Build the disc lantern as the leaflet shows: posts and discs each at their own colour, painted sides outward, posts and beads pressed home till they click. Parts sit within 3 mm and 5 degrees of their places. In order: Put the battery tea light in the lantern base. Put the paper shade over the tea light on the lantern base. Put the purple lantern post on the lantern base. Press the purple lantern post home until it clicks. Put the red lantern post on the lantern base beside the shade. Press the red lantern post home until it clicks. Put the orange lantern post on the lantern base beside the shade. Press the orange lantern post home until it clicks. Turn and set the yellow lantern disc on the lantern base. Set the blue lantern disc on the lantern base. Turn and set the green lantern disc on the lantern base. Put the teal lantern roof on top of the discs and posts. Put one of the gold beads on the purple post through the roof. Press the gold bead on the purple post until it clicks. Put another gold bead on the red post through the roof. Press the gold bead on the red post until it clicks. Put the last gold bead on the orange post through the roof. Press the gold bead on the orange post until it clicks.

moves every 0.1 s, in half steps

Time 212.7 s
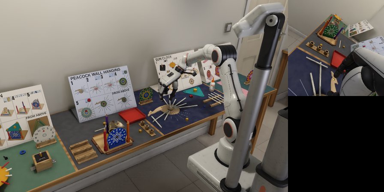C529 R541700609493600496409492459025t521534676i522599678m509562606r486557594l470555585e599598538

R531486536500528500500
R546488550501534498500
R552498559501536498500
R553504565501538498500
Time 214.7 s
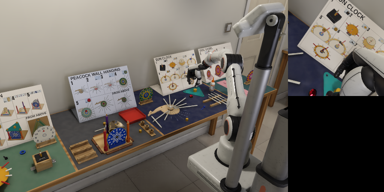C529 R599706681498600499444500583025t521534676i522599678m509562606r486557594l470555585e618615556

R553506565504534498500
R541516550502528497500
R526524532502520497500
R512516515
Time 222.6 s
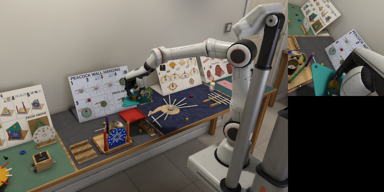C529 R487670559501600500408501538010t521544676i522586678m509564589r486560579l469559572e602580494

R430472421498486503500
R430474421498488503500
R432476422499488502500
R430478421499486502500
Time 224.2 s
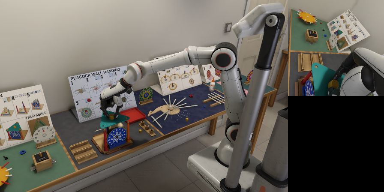C529 R459682528500600499401500514010t522544676i522586678m509564589r485561580l469559572e585584495

R503496502
R505496503
hold
hold
hold
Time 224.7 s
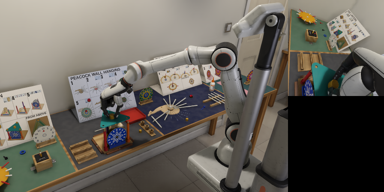C529 R460682529500600499401500514010t522544676i522586678m509564589r485561580l469559572e585584495

R508506496501498503500
R514514493501496506500
R513510495
hold
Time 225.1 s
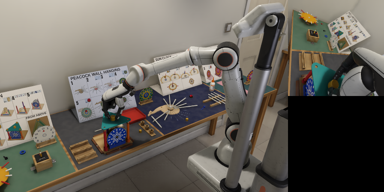C529 R461684528498600500401498512010t522544676i522586678m509564589r485561580l469559572e587583495

hold
R502504501
R502510501500502500500
R503514499
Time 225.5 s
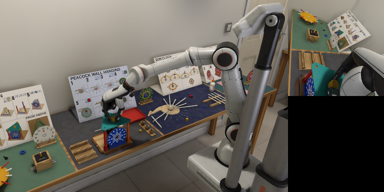C529 R461686528498600500401498513010t522544676i522586678m509564589r485561580l469559572e586584495

R501516498
R503516499
R503514499
R503508499
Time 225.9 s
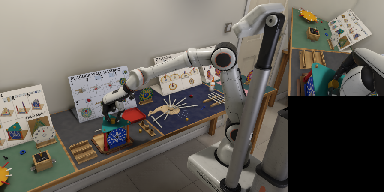C529 R461689528498600500401498513010t522544676i522586678m509564589r485561580l469559572e585584496

hold
hold
R503498499t501516496
hold
hold
hold
R503498499
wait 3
Rt501512497i502488496
R503500499t500503499i500496499r501500500l499500500
R503502499t500499500i500501500
Rt500499500i500501500
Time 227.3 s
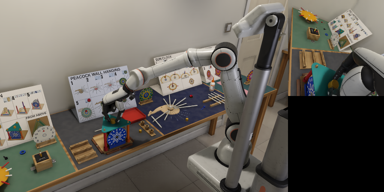C529 R461689528498600500401498513012t521542676i522587678m509564589r486561580l468559572e585584496

Rt500498500i500502500
Rt500498500i500502500r499500500l501500500
Rt500494500i499507500m500500503r499499502l501500502
Rt500494500m500498507l502496504
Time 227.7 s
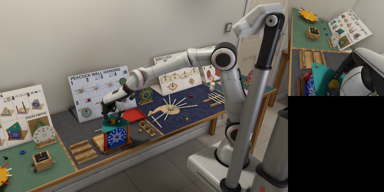C529 R461690528498600500401498513018t521539676i522593678m509564590r486560581l468559573e585584496

Rt500493501i499504500m500496508r500497508l501498504
Rm500499506r500498505l501498507
Rt500496501m500500503r500499504l501499506
Rm500500503r500500503l501500504
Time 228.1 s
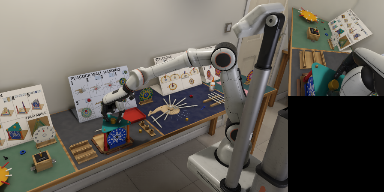C529 R461689528498600500401498513022t521535677i521596678m509562597r486558587l469556581e585584496

Rm499500503l501500502
Rm499500503r500500503l501500503
Rm500500503r500500503
R503494499t500494500i500503500m500500503r500500503
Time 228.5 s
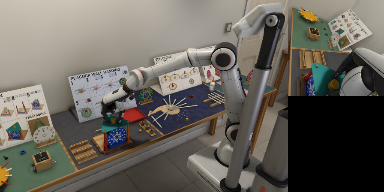C529 R461689528498600500401498513022t521535677i521596678m509561601r486558591l470556584e585584496

R503472499502508501500m500500503r500500503l500500501
R504446501502518501500t500497500m500500503r500499502
R514436507500526500500t500503500m500501503
R526448518500532500500
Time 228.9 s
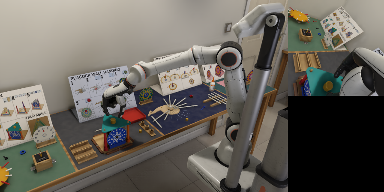C529 R463680529498600500404498528027t521532677i521599679m509561604r486557594l470556585e590582493

R542472531500534500500
R558496539501534498500
R568514549501536498500
R572520551501536498500
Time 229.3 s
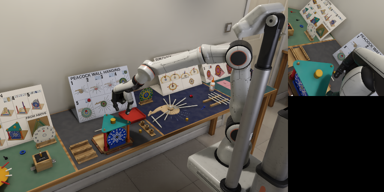C529 R475680538498600500415498552026t521533677i521599679m509562605r486557594l470556585e598580491

R575526553501536498500
R575530553499536497500
R573536552501536496500
R567542548502536497500
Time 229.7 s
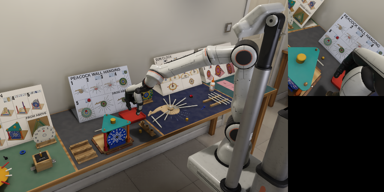C529 R491687549499600500432499573026t521533677i521599679m509562605r486557594l470556585e603579489

R556550538501536498500
R543560529501534498500
R526576518502534497500
R512582508502532497500
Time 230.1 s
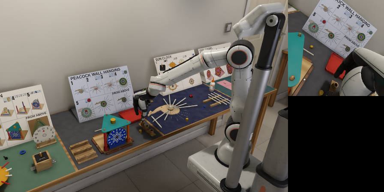C529 R498701555499600500453500588026t521533677i521599679m509562605r486557594l470556585e599580491

R503572502501522498500
R500552500501512498500
R503524499
R503506499
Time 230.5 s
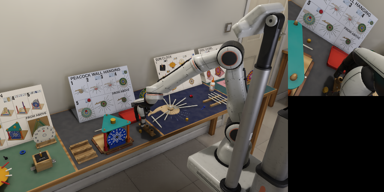C529 R498710555500600500461500592026t521533677i521599679m509562605r486557594l470556585e591582494

hold
hold
R503524502
R505548503
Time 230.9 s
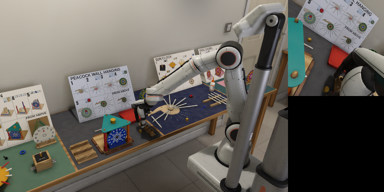C529 R498714555500600500460500592026t521533677i521599679m509562605r486557594l470556585e590583495

R505552503
R503544502
R504538501
R503530499
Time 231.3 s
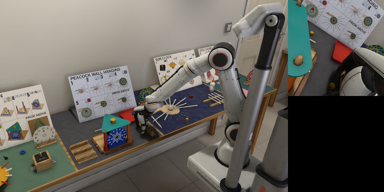C529 R499724555500600500460500592026t521533677i521599679m509562605r486557594l470556585e583585498

R503516499
hold
hold
R503500499
R503498499
Ri500501499
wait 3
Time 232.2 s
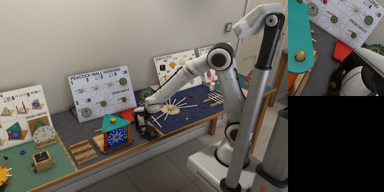C529 R499725555500600500460500592026t521534677i521600677m509562605r486557594l470556585e582586499

Rt500503500i500499501
Rt500506500i500497501
Ri500496500
Rt500505500i500494500
Rt500505500i500494500
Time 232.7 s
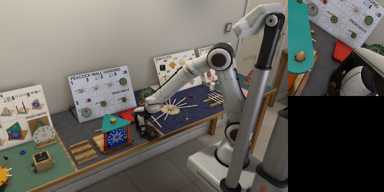C529 R499725555500600500460500592018t521539677i522596678m509562605r486557594l470556585e582586499

Ri500495500
Rt500504500i500493500
R503498499t500504500i500494500
Rt500505500i501494500
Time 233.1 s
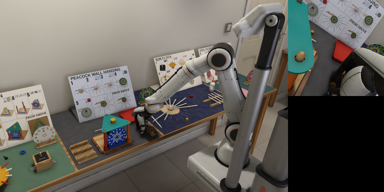C529 R499725555500600500460500592010t522544677i522589679m509562605r486557594l470556585e582586498

Rt500505500i501493500
Rt500505500i501493500
Rt499505500i500493500
Rt500503498i500496498
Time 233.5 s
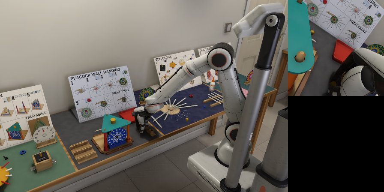C529 R499724555500600500460500592003t521548678i522583680m509562605r486557594l470556585e582586498

Rt501507497i501493497m500500497r500501497l501500497
Rt501511496i502489496m500499495r500500496l501501496
Rr500500496
Rt501511497m500500495r500500496l501501496
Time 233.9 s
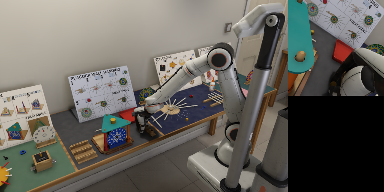C529 R499725555500600500460500592002t521549676i523582678m509561601r486557590l470556581e582586498

Rm500500495r500500496
Rr500501496l501501497
Rt501508498i501494498m500500496r500501496l500501497
Rt501505499i500496499m500500496r500501496l500501497
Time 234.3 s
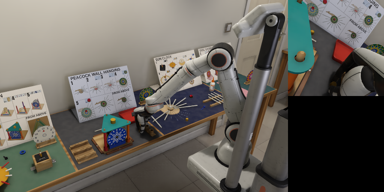C529 R499725555500600500460500592002t521549676i523582678m509562596r486558585l470558577e582586498

R503492499t501504499i500497499m500501497r499501497
R503470499500494500500m500501499r499502499
R500442500500486500500m500501501r499501501l500499501
R497422501500476500500m500500502r500500502l500499502
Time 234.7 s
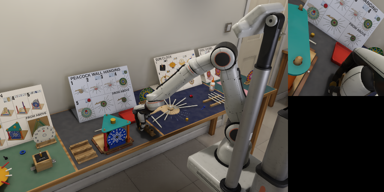C529 R499718555500600500456500590004t522548676i522583679m509563594r486559583l469558575e587584497

R492418497500468500500i501495498
R477424494500464500500t501505499
R460432492499466502500t501506498i501494498m500500499r500501499l501501499
R446438490497466501500t501507498m500500498r500501498l501501498
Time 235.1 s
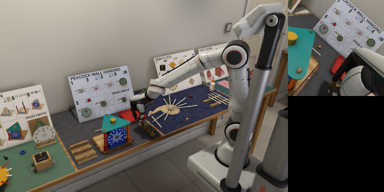C529 R493702554500600501435499576003t522548676i523583678m509563595r486559585l469557577e596581494

R439438487498464499500m500501497r500501497
R436438488500464500500l500500498
R434438487499464502500t500506499m500500498
R434440487499462502500
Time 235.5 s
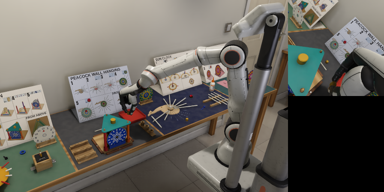C529 R479689552501600501417500556003t522549676i523583678m510563592r486559582l469558574e594581495

R432440486499462502500
R432436486496462502500
R431436484496462502500
R431438487498462503500
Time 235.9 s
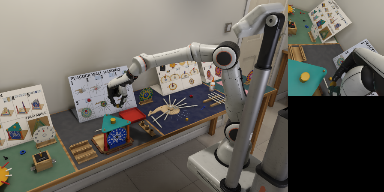C529 R464676549501600501405500530003t521549677i523583678m510563592r486559582l469558574e587584498

R434444487499462502500
R443462488499462502500
R456494490496462502500
R473532494496462502500
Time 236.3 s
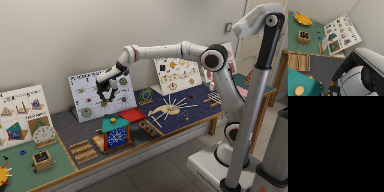C529 R451668546501600501400501501003t521549677i523583678m510563592r486559582l469558574e576589504

R489566498497462501500
R500578500499470502500
R503570499498480503500
R503544499
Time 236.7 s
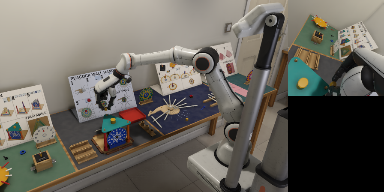C529 R449682546500600501402500478003t521549677i523583678m510563592r486559582l469558574e570594509

R503520499497498501500
hold
R503498499500500500500
hold
R504498498
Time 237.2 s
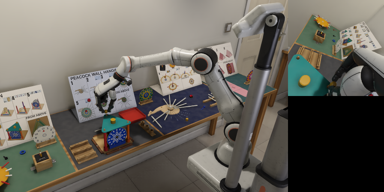C529 R449685546500600500403500477003t521549677i523583678m510563592r486559582l469558574e569595510

R505500496
R506502495
R506504495
hold
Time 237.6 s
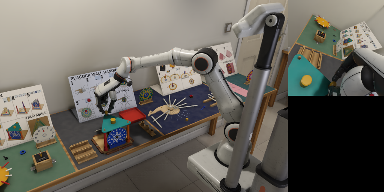C529 R450686545500600500403500477003t521549677i523583678m510563592r486559582l469558574e569595509

hold
hold
R504502501
R504506501
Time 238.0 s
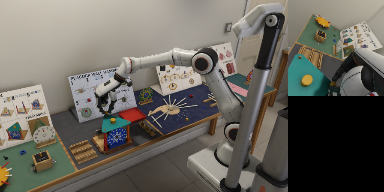C529 R450687545500600500403500477003t521548677i523583678m510563592r486559582l469558574e570595509

R503508499
R503508499t502507498r499501499l501501500
R503508499
R503506499
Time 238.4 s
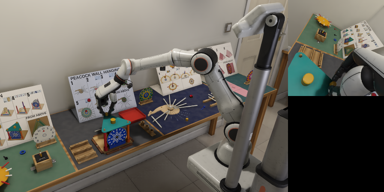C529 R450689545500600500403500477003t522549676i523583678m510563592r485560581l469559574e569595510

hold
hold
Rt500504499i500496499
Rt500501500i500498500
Rt500499500i500501500
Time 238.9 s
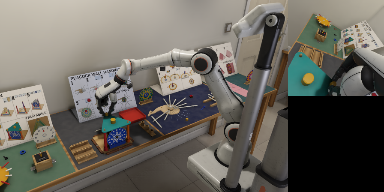C529 R450689545500600500403500477004t522549677i522584678m510563592r485560581l469559574e569595510

Rt500499500i500501500
Rt500498500i500502500
Rt500498500i499503500
Rt500498500
Ri500503500m500500503r500499502l500499502
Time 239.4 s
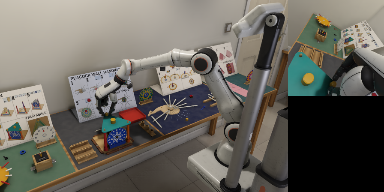C529 R450689545500600500403500477008t522545677i522587678m510563592r485560581l469559574e569595510

Rl500498505
Ri500501500m499499510r500497509l500499505
Rt499500500l500500505
R499486502m499500507r500499506l500501504
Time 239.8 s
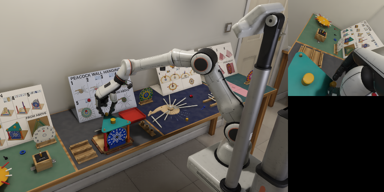C529 R450689545500600500403500477009t522545677i522588678m509562601r485557590l468558580e569595510

R495478504m500500503r500500503l501500502
R498482503m500500503r500500503l501500502
Rm500500503l501499501
Rl500499501
Rl501499501
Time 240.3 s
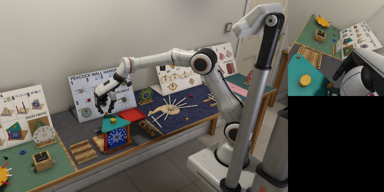C529 R449687546500600500403500477009t521545677i522588678m509562605r486557593l469557583e569595510

Rt500503500i500496500r500500501l501498502
Rt500505500i500494500
Rt500505500i500494500
Rt500505500i501493500
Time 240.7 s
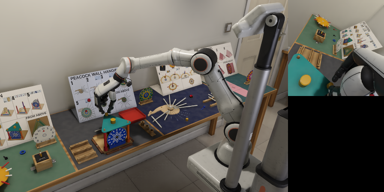C529 R449687546500600500403500477002t521549677i522582679m509562605r486557594l470555585e569595510

Rt500505500i501494500
Rt500499500i501493500
Rt500502499i500497499
Rt501508497i501493497m500500498r500501498l501501499
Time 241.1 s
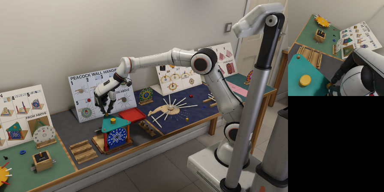C529 R449686546500600500403500477000t521550677i523576679m509562605r486557594l470555585e569595510

Ri501495498m500500497r500501497l501501497
Rt501508498i501495498m500500496r500500496
Ri500496499m500500496r500500496l500500497
Rt500505499i501495498m500500497l500500498
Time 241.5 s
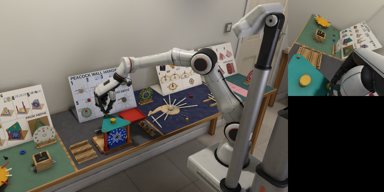C529 R449686546500600500403500477000t522556675i524574677m509562601r486557590l470556581e569595510

Rt500506498i501494498m500500497r500501497l500500498
Rt500507498i501493498l500501498
R503506499t501508498i501492498m500500498r500501497
R503514499t500498501i500502501m500500507r500499506l501499505
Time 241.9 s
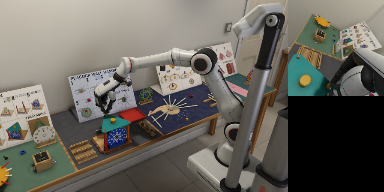C529 R449686546499600500403499477000t521556676i524573677m509562598r486558587l469557579e569595510

R503518499t500502501i500501501
R504524498
Rt500503501
Rt500501500i500498500
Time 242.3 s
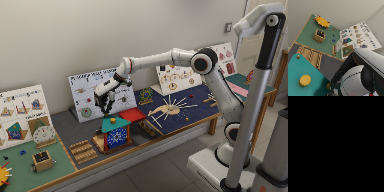C529 R449687546499600501403499478000t521557677i524575679m509562606r486557594l470555584e569595510

R503524499t501506498i501492498m500500498r500501498l500500499
Rt501508497i501490497m500500496r500501496l500501497
R503520499m500499496r500500497l501500497
R503498502t501501499i500503500m500499498l501500499
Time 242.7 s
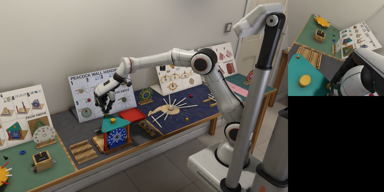C529 R449687546499600500403500477000t521556676i524573678m509562602r486557590l470556582e568596510

R502482508t501488500i499515500m500500502r500500502l500499502
R491500538t500477501i498521500m500500504r500500503
R482532565t500479501i498522500l500500502
R479560577i499514500
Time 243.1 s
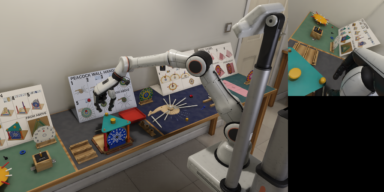C529 R446690555500600500403500477022t521535677i522595678m509562605r486557593l470555584e565600514

R478568575i499507500
R480568569
R482566565
R487556547
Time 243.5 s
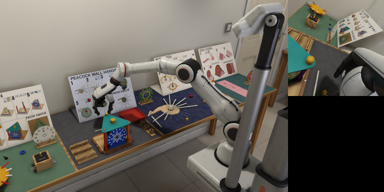C529 R441705570501600500403501477025t521533677i521599678m509562606r486557593l470556584e556614525

R494544527502500501500
R499522509
hold
hold
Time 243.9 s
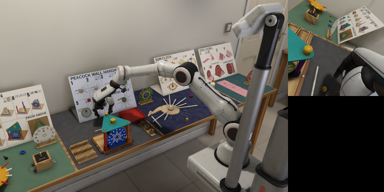C529 R441710572501600500403501477025t521533677i521599678m509562606r486557593l470556584e554619528

hold
hold
R501516498
R502534497499500502500
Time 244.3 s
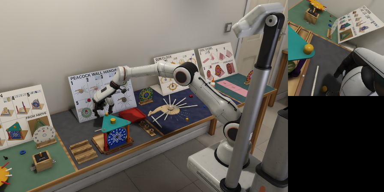C529 R441713572500600500403500477025t521533677i521599678m509562606r486557593l470556584e554619528

R502544497
R503540499
R504534498
R503526499
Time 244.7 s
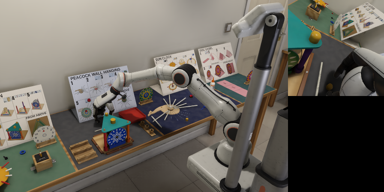C529 R441721572500600500403500477025t521533677i521599678m509562606r486557593l470556584e552622529

R503522499
R503522499
R503512499
hold
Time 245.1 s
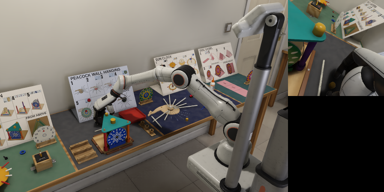C529 R441725572500600500403500477026t521533677i521598678m509562606r486557593l470556584e551623529

hold
hold
R501498498
Ri500501500
Rt500501499
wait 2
Rt500502500i500497500
Rt500503501i500495500
hold
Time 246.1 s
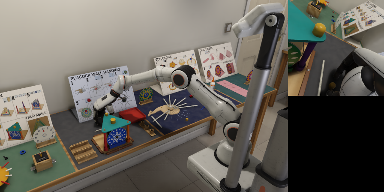C529 R441725572500600500403500477021t522536677i522596678m509561605r486557593l470556584e551623529

Rt500504500i500494500
Rt500505500i500494500
Rt500505500i500494500
Rt499505500i500493500
